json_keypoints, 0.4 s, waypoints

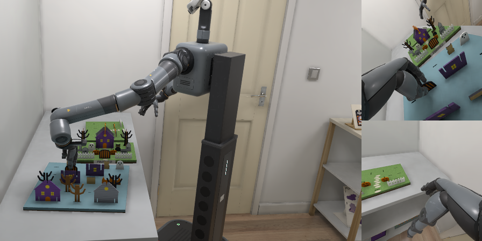R 430 -110 77, -10 52 -85, 99 2 -10, 96, tips 17 -13 122, 29 106 123, 6 107 125, -18 107 121. L 259 666 65, 3 -3 -100, -58 81 -4, 10, tips 17 -32 123, 25 -60 125, 6 -58 125, -13 -40 67. Base. Camera -811 1639 764, 47 -82 -32, -85 -52 9
{"right": {"points": [442.5, -172.1, 179.2, 372.7, -110.8, 83.5, 488.1, -108.3, 71.4], "thumb": [16.9, -12.7, 121.9], "index": [29.1, 106.0, 123.5], "middle": [5.6, 107.0, 124.6], "ring": [-18.0, 106.8, 121.1]}, "left": {"points": [256.0, 670.5, 184.4, 250.4, 678.7, 63.8, 268.2, 654.1, 65.2], "thumb": [16.7, -32.1, 123.3], "index": [24.7, -59.9, 124.9], "middle": [5.6, -57.9, 125.0], "ring": [-13.1, -40.4, 66.7]}, "base": [0.0, 0.0, 0.000]}

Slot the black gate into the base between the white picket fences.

{"right": {"points": [442.3, -172.0, 179.3, 372.7, -110.8, 83.5, 488.0, -108.5, 71.4], "thumb": [16.8, -12.7, 121.9]}, "left": {"points": [257.1, 670.1, 175.8, 253.6, 674.4, 55.5, 265.2, 658.2, 56.3], "thumb": [16.7, -38.6, 123.5], "index": [23.5, -52.2, 124.4], "middle": [5.6, -51.0, 125.0], "ring": [-13.3, -40.6, 66.2]}}
